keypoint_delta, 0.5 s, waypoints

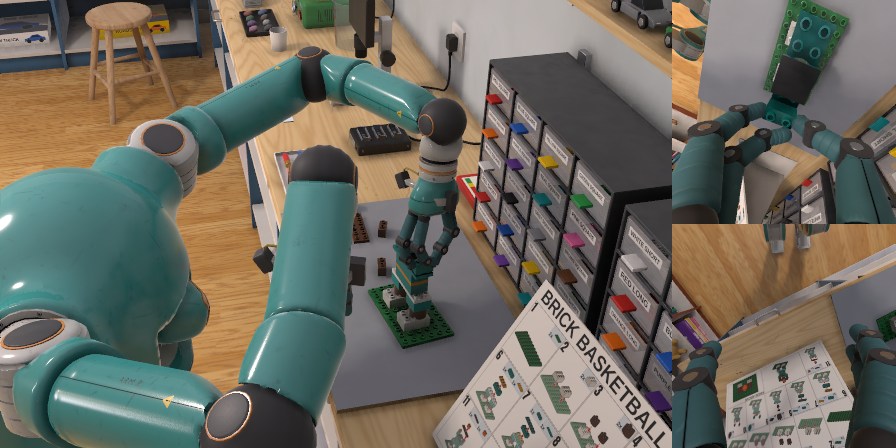R -16 677 730, 0 100 1, 18 -1 98, 126, tips 0 -75 146, 12 74 147, -12 74 147. L 144 798 1058, -5 99 -15, 79 13 60, 11, tips 0 16 144, 12 -25 147, -12 1 139. Base. Camera 955, 0 57 82, 100 1 0

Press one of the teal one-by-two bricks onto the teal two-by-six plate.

R500500500 L500509501491499493508502506t500480490i500534486m500500500 B500500500
